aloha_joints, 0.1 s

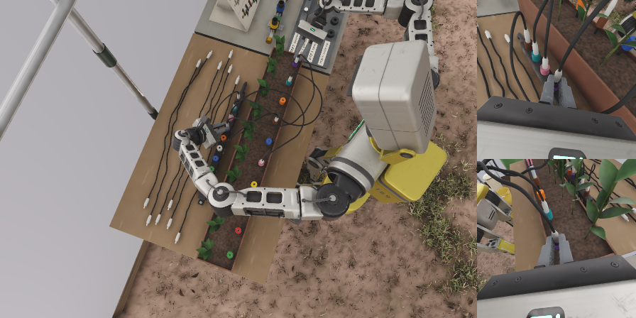R joints 75 64 -91 87 -38 70 -97, 431 -224 141, -12 81 -58, 98 18 5, 11. L joints 77 40 -104 58 -29 77 -113, 486 174 81, -26 -78 -57, -94 34 -5, 11. Torso joints 472. Base. Camera 222 407 1135, 13 -15 -98, -77 -64 0
[1.342, 0.704, -1.807, 1.013, -0.512, 1.336, -1.978, 0.10, 1.306, 1.123, -1.582, 1.510, -0.672, 1.220, -1.701, 0.10, 0.472, 0.000, 0.000, 0.000]

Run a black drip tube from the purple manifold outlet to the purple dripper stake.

[1.339, 0.709, -1.806, 1.018, -0.512, 1.333, -1.981, 0.00, 1.307, 1.127, -1.577, 1.511, -0.662, 1.225, -1.706, 0.00, 0.473, 0.000, 0.000, 0.000]
